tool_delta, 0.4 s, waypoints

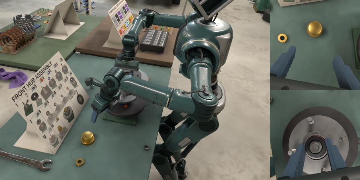R -12 667 1000, -8 91 -42, -98 1 21, 37. L -100 649 751, -28 94 19, 56 0 83, 69. Base. Camera 845, 3 57 82, 100 -6 0

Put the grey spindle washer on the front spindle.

R499502501500500500490 L500500500 B500500500
